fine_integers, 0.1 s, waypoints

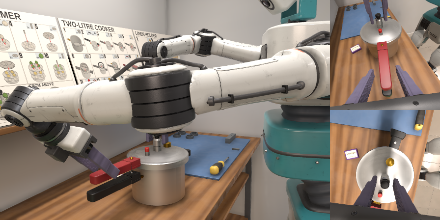R 446 -32 183, 0 0 -100, -98 22 0, 44. L 524 172 155, -25 -66 -71, -93 36 0, 60. Base. Camera 194 789 412, 26 -95 -16, -97 -26 -3
44585,-3238,18326,19669,-24479,49,4388,52371,17232,15460,13836,-20057,5709,5993,0,0,0

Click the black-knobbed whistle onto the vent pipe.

44585,-3238,22326,19581,-24522,100,4388,53784,19682,18460,13834,-20065,5702,5993,-33,-8,2
